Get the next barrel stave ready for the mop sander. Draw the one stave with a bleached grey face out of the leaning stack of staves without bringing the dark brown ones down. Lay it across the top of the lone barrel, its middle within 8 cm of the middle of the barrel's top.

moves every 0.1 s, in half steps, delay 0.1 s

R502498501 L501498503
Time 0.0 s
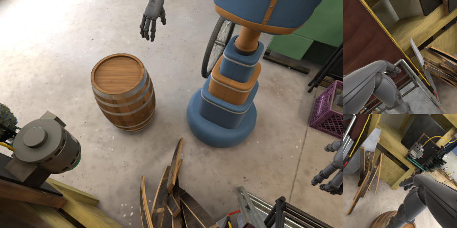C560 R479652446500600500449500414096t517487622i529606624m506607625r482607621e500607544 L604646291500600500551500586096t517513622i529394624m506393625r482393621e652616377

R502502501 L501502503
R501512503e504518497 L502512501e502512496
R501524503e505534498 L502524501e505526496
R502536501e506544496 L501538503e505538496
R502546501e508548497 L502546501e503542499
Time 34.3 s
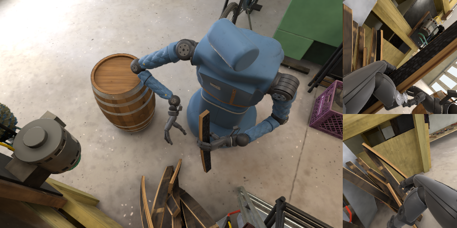C560 R501783371553554435417516447083t517497624i528597625m506596625r483597621e444730466 L531761363419516556558506582030t517476622i526427623m506434622r485429620e649768397

R518482500474498493500e526530529 L465456489515490514500e463508492
R519482498476498494500e535538541 L469464491513492514500e471508487
R519484498477498493500e554552557 L472470493512494511500e471508492
R518484500477498493500e573558569 L477472493509494509500e471506494
R516484499476498494500e591560572 L479476494508494506500e473504495
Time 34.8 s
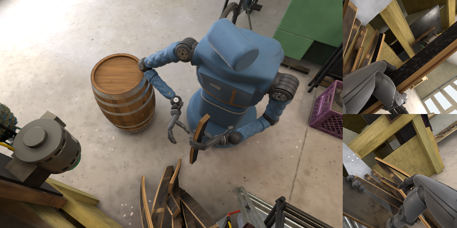C560 R506778370557532425419508442083t517497624i528597625m506596625r483597621e454741478 L521749360413496550550500587030t516476622i526427623m506433622r485429620e638771397

R514484498479498496500e603558566 L484480496506496505500e479502496
R511488501484500496500e605550554 L494488499
R509488500485500494500e612548544
R510488498485500494500e633546534
R511486497484500496500e664544521
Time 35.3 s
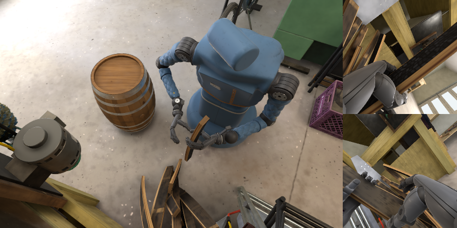C560 R510774370560516422421501439083t517497624i528597625m506596625r483597621e481755495 L517746358412490547547498588030t516476622i526427623m506433622r485429620e634772396

R505492503489500499500e660532508 L502496501
R502500505e590516499
R501498503498502499500e524506497
Re499502497
hold
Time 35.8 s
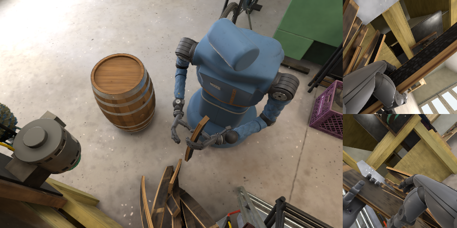C560 R511773370560509421420498439083t517497624i528597625m506596625r483597621e510761498 L517746358412490547547498588030t516476622i526427623m506433622r485429620e634772396

hold
hold
hold
R503498499 L501498503
Lt504476495r500506498
hold
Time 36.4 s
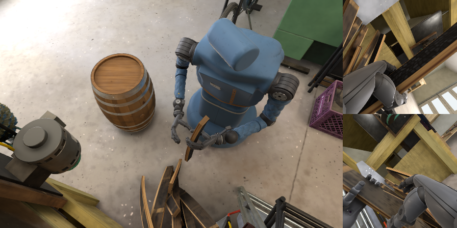C560 R511773370560508420420498440083t517497624i528597625m506596625r483597621e510761498 L517746358412490547547498588030t516476622i526427623m506433622r485429620e635772396

L502496501
hold
R502498501 Lt504475494i499517497r500504499
R513494484500498500500
R527490464500496500500e409508462
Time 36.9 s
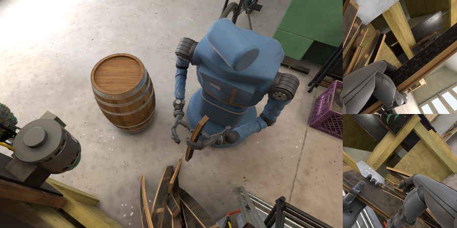C560 R512773369560508420420498440083t517497624i528597625m506596625r483597621e510761498 L517746359412490547547498588030t517477622i526427623m506433622r485429620e635772396

R533492454e429514446
R539496450500498500500e463520441
R537496454e490520445
R534498459t500501500m500499500e509520453
R526498471t500505500i500496500m500496500r500496500e513514466
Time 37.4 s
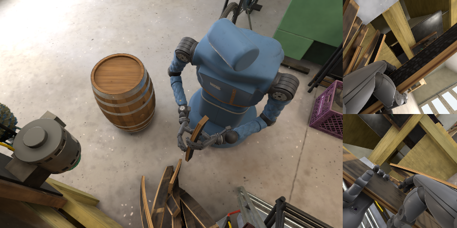C560 R521772357562508422422498438083t517497624i528597625m506596625r483597621e497765486 L517746359412490547547498588030t517477622i526427623m506433622r485429620e635772396

R515498483t500506500i500495500m500494500r500495500e511510479
R506498492t500510500i499490500m500490500r501490500e508506488
R505498496t500511500i499490500m500488500r501489500e508504493
Rt500511500i499490500m500488500r501489500e505502496
Rt500510500i499490500m500488500r501489499
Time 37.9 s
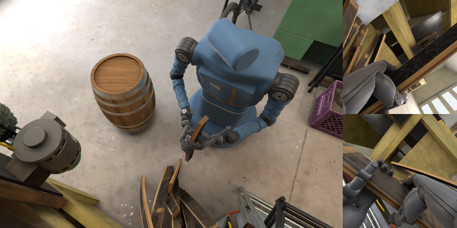C560 R524772353562508422422498438058t517510624i527585625m506583625r484585621e500768481 L517746359412490547547498588030t517477622i526427623m506433622r485429620e635772396

Rt500509500i499489500m500487500r501488499
Rt500497500m500488500r500499500
Rt500508499i500497499m500501499r500499500
Rt501523496i499492498m500501498r500498500
Rt503535492i499486497m500498498r500495499
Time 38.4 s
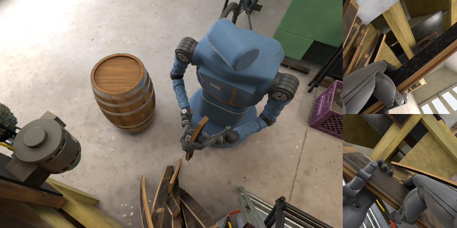C560 R524772353562508422422498438044t517514623i526577625m506572625r485578621e501768481 L517746359412490547547498588030t517477622i526427623m506434622r485429620e635772396

Rt503529493i499484497m500494498
Rt503528493i498480496m500490498r500493499
hold
hold
R497498501m500493498
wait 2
Lt504479496i499515498r500504499
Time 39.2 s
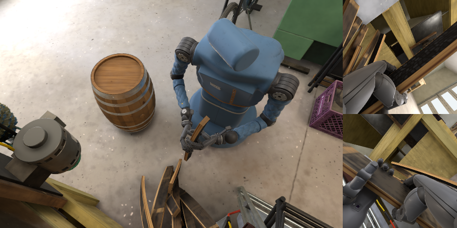C560 R524772353562508422422498438036t517520622i526576624m506570624r485577621e501768481 L517746359412489547548498588030t517477622i526427623m506433622r485429620e635772396

Lt502491499i500506500m500502500r500502500
Lt500501500i500500499m500499500r500499500
Li500499500m500499500
Lt500501500i500499500m500498500r500499500
L502498501i500499500m500498500r500498500
Lt501503500i500497500m500495500r500495500
Lt501511501i501489501m500486501r499490501
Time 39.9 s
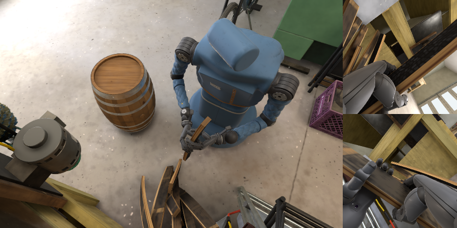C560 R524773353562508422422498438036t516520622i526576624m506570624r485577621e501768481 L517746358412490547547498588037t516481622i526424624m506431623r485426620e635772396

R501494503 Lt501520501i502481501m500481502r498483500
Lt500520501i502480500m500479502r498483500
Lt500515501i501487500m500483501r499487500
Lt500507500i500496500m500490500r499492500
hold
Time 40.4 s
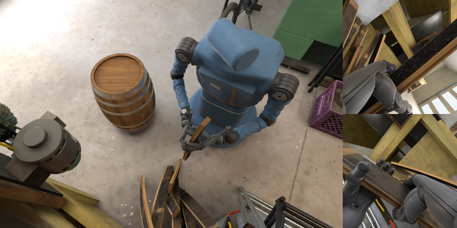C560 R524772353562508422422498438036t516520622i526576624m506570624r485577621e501768481 L517746358412490547547498588084t517504624i528400624m506405625r483405621e635772396

Rt505527493m500494498r500493499
L502498501
L511498497e515498483
L523500490e532494472
L541504481e550488463
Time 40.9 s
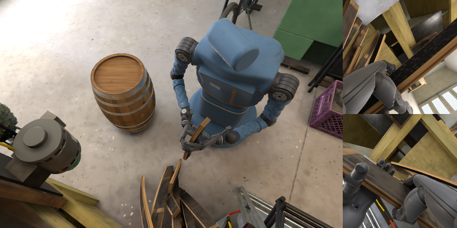C560 R524772353562508422422498438036t516521622i526576624m506570624r485576621e501768481 L518746358412490547547498588088t517506624i528401625m506401625r483401621e636772395

L556508475e568482456
L566512471e583470444
L574516466e581466461
L575518467e564472494
L574518470
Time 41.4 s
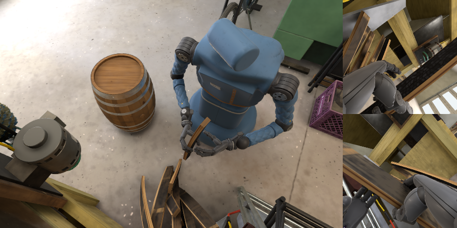C560 R524772353562508422422498438036t516521622i526576624m506570623r485576621e501768481 L534750351412490547547498588088t517506624i528401625m506401625r483401621e655765385

L565516475502500501500
L553514480
L532508490
hold
hold
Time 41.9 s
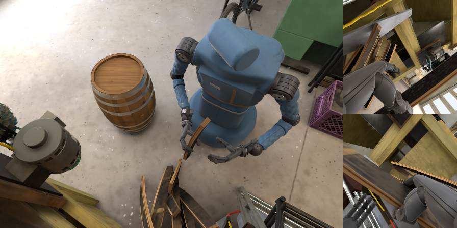C560 R524772353562508422422498438036t516521622i526576624m506570623r485576621e501768481 L549754344412490547547498588088t517506624i528401625m506401625r483401621e663762392

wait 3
L499496502
Rt505527494r500493498
hold
hold
R502494501e497500496 L501494503
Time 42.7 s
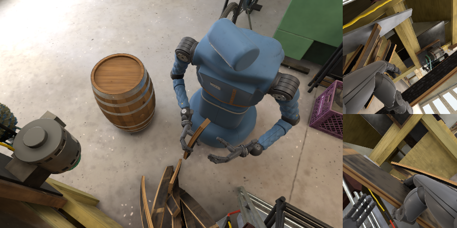C560 R524772353562508422422498438036t518520622i526576624m506570623r485575620e501768481 L549754344412490547547498588088t517506624i528401625m506401625r483401621e663762392

R502484501e512494499 L501484503e493496505
R499468502499500502500e522482500 L501470503497500501500e487488511
R501454503e520470501 L501456503e486476511
R501446503e510464498 L501450503e490468506
R501442503e505462498 L502444501e493466501
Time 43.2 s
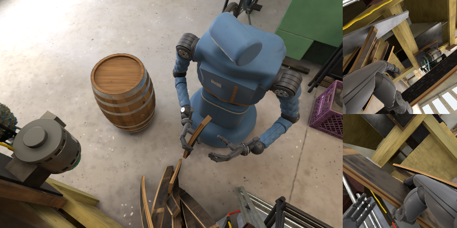C560 R524765353562507422422497438036t518520622i526576624m506570623r485575620e505764482 L549747344412490547547499588088t517506624i528401625m506401625r483401621e661759393

R499448502e504462497 L500450500e493466501
R500454500499500502500e506462496 L499456502e492466503
R500458500e506462496 L501460503e491466504
R501458503e505462498 L502458501e493466505
R501458503e505462498 L500458500e492466503
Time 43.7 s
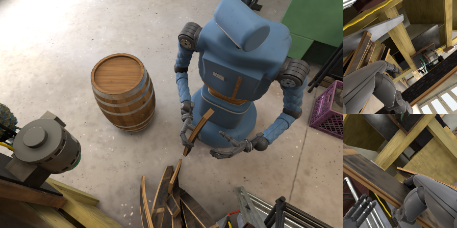C560 R524752353562508422422497438036t518520622i526576624m506570623r485575620e508754482 L549735344412490547547499588088t517506624i528401625m506401625r483401621e660749395

R502458501e506462496 L499460502e492466503
R500458500e505462496 L501460503e491464504
R499456502502500501500e504460497 L502458501e491464504
R499456502e505460498 L500458500e491464504
R499460502e508460497 L500462500e490464506
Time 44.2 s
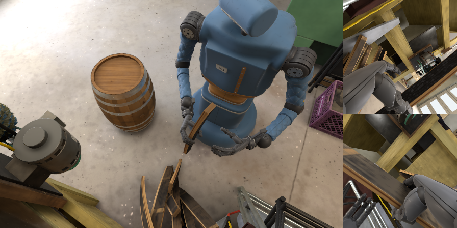C560 R524741353562508422422497438036t518520622i526576624m506570623r485575620e510743482 L549724344412490547547499588088t517506624i528401625m506401625r483401621e658739397

R500470500e511460497 L499472502e486466511
R502484501503500499500e509474496 L499486502503500499500e486478509
Re504492497
hold
Rt502527494i499481497m500495500
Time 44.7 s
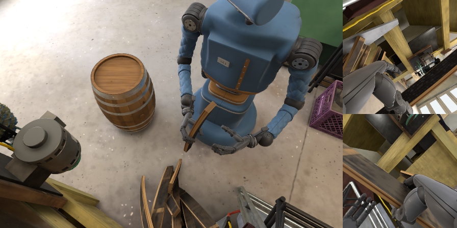C560 R524738353562509422422498438036t518520622i526576624m506570623r485575620e512735482 L549720344412490547547497588088t517506624i528401625m506401625r483401621e655732399

hold
R501494503
R486492511505500503500
R459484528518502505500
R438476542529506508500
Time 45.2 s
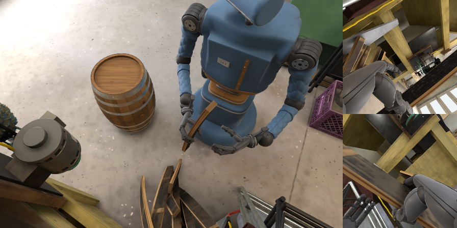C560 R522737354562512422422500438036t516520622i526576624m506570624r485575620e511735483 L549719344412490547547497588088t517506624i528401625m506401625r483401621e656732399

R430468549535506511500
R429462551535506511500t505528494i499482497m500494498r500494499
R428458553535506511500
R425454554537506512500
R423450555537504512500
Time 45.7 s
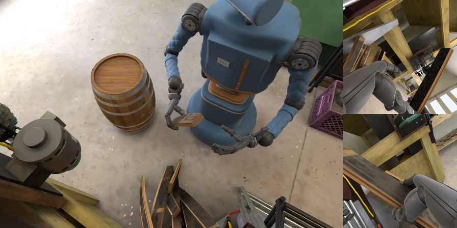C560 R502730368555542428418512445036t516520622i526576624m506570624r485575620e492728492 L549719344412490547547497588088t517506624i528401625m506401625r483401621e656732399

R419450557536504514500
R418452559536506514500
R418454564534504513500
R419460566533504515500
R419470571530504516500
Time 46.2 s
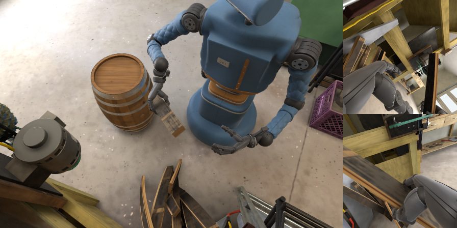C560 R480720385545570445414519453036t517520622i526576624m506569624r485574620e469711496 L549719344412490547547497588088t517506624i528401625m506401625r483401621e656732399

R420480573530504516500
R422488577528504515500
R426496579527504514500
R431506582527502514500
R436514582526502515500
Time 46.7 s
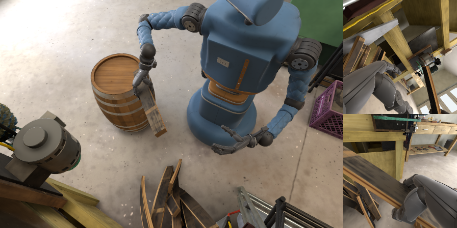C560 R459718406533588465410519461036t517520622i526576624m506569624r485574620e459688509 L549719344412490547547497588088t517506624i528401625m506401625r483401621e656732399

R438520585523504516500
R438524585521504515500
R437524587521504515500
R437522587519504516500e543510540
R437520587516504517500e543506538
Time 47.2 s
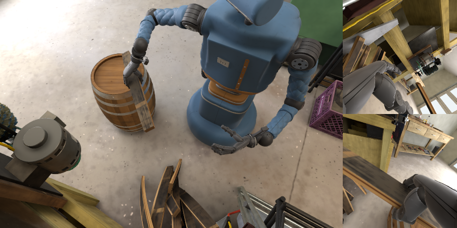C560 R441726430520597484406514467036t517520622i526576624m506569624r485574620e468688522 L549719344412490547547497588088t517506624i528401625m506401625r483401621e656732399

R437518587516504517500e541504534
R440518586517504515500e536504530
R440516586512504515500e539504529
R437514587510504516500e538502526
R437512587510504516500e536502523
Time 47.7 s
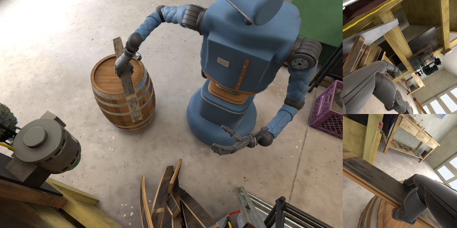C560 R424733454505600497404504472036t517520622i526576624m506569624r485573620e480690531 L549719344412490547547497588088t517506624i528401625m506401625r483401621e656732399

R440514586509504514500e528500516
R441520584506504510500e525498517
R444530579503502508500e517498511
R447540572
R459544558
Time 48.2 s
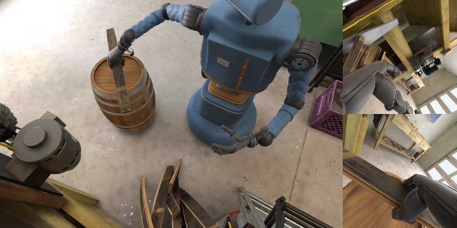C560 R406741477496600504403497474036t517520622i526576624m506569624r485573620e488690536 L549719344412490547547497588088t517506624i528401625m506401625r483401621e656732399

R474544538
R485538521
R492532512
R499524506
R501518503
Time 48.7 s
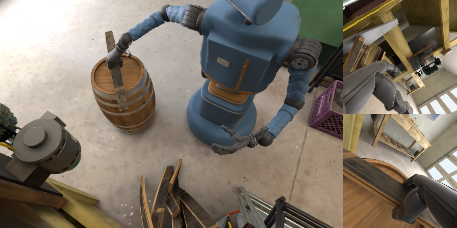C560 R400753485495600504403497474036t517520622i526576624m506569624r485573620e488692535 L549719344412490547547497588088t517506624i528401625m506401625r483401621e656732399

R502510501
R502500501
hold
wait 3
R504492500
R504492500501500498500
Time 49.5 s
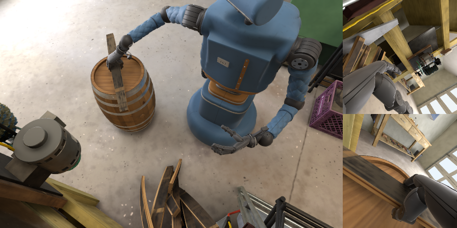C560 R400756485495600503403496474036t517520622i526576624m506569624r485573620e489694535 L549719344412490547547497588088t517506624i528401625m506401625r483401621e656732399

hold
R500494500500500500500
hold
R502496501t502521496i500485498m500496499r500497499
Rt501507499i500495499m500499499r500499500
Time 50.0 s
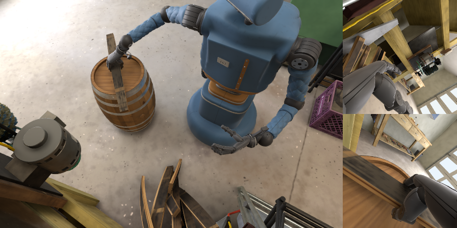C560 R400756485496600503403497474036t517520622i526576624m506569624r485573620e488693535 L549719344412490547547497588088t517506624i528401625m506401625r483401621e656732399

R500494500t500499500i500501500m500501500r500501500
Rt500499500i500501500m500501500r500501500
R499494497t500501500
R498494499t500501500i500500501m500501500r500501500
R498492499t501500500i500501500m500502500r500502500
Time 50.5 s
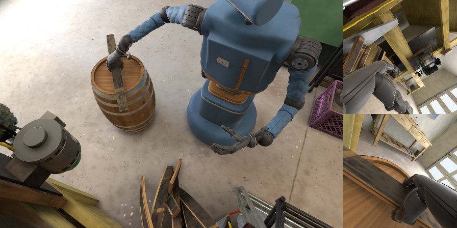C560 R400756485496600503403497474042t517516623i526579624m506571624r485575620e488693534 L549719344412490547547497588088t517506624i528401625m506401625r483401621e656732399

Rt500493500i501508500m500512500r499509500
R500490500t500485501i501515500m500519500r499515500
R502474501t499482500i502516499m500520500r498519500
R506456501t499494501i500499500m500508500r500504500
R518440500t500499500i500498500m500502500r500501500
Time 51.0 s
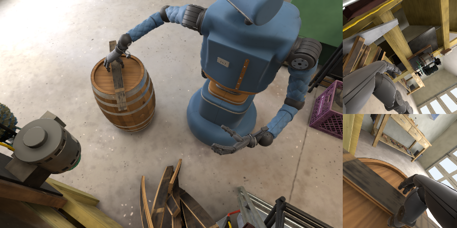C560 R400753485496600503403497474078t517499623i528595624m506592624r483594621e488693535 L549719344412490547547497588088t517506624i528401625m506401625r483401621e656732399

R529426497t500497500i500503500m500503500r500502500
R542420497t500491499i501512500m500509500r499510500e522478523
R552426495t500488498i501512499m500514500r499513500e527480523
R554440496i501507499e527486518
R547454495i500504499r500505500e522490514
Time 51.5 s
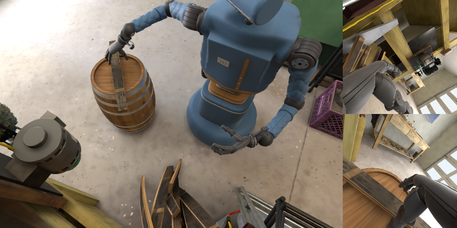C560 R409734483495600503403496474096t517490622i529603624m506604625r482604621e493688540 L549719344412490547547497588088t517506624i528401625m506401625r483401621e656732399

R528474498r500502500
R511490501
hold
hold
hold
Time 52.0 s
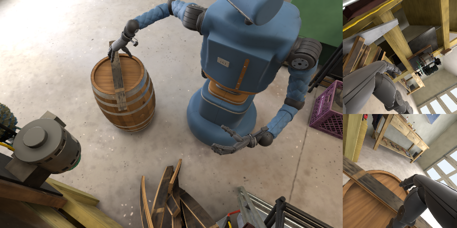C560 R414730483496600503403497474096t517487622i529606623m506607625r482607621e497686542 L549719344412490547547497588088t517506624i528401625m506401625r483401621e656732399

hold
hold
hold
hold
hold
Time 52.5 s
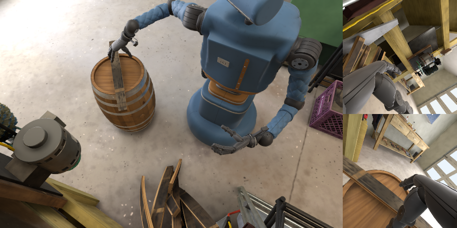C560 R414730483496600503403497474096t517487622i529606623m506607625r482607621e497686542 L549719344412490547547497588088t517506624i528401625m506401625r483401621e656732399

done
